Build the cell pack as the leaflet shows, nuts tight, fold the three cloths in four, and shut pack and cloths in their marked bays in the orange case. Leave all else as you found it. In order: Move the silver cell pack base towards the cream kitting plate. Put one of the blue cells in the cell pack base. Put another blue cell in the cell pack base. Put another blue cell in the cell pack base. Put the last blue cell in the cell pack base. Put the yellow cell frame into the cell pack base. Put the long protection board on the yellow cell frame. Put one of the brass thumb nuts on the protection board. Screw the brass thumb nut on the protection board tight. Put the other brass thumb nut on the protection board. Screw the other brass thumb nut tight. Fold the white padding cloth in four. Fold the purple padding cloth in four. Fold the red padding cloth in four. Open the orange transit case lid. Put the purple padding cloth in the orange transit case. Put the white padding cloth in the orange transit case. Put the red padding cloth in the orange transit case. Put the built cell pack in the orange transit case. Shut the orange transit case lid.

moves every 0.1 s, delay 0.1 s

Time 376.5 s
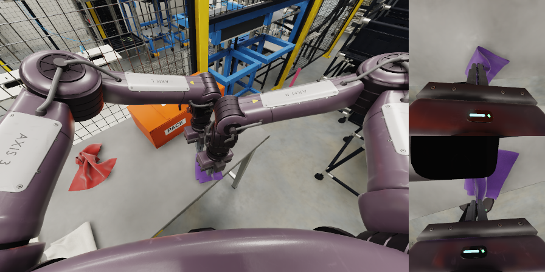C553 R509638311486599494591516539004e587543309 L499638334495598483592511537003e447540304 E494553

R517521506498501502500 L517519507499501502500e538525496
R514520504499501502500 L514520505499501502500e534531495
R511517503499501501500 L510517504499500502500e531527492
R507512501e503505499 L506512502e524519493
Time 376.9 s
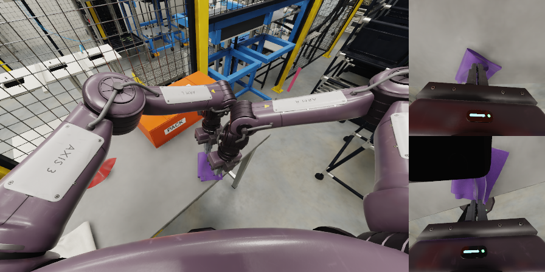C553 R516647314482598491591520536004e594547306 L507647338491598480592516536003e463550303 E494553

R504507499499500500500 L502507500e514514496
R500502499 L499502500
hold
R500500499
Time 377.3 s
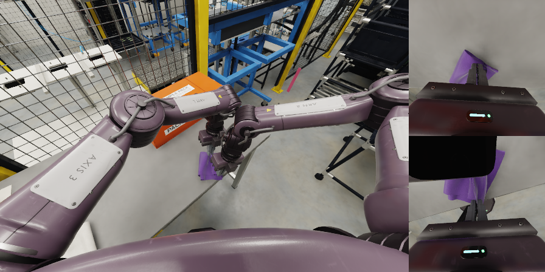C553 R518651314481598490591521536004e596549305 L509651338490597479592517536003e469556301 E494553

hold
hold
R499496499500499499500 L497495499501499500500
R498490499501498498500 L496489499502498499500
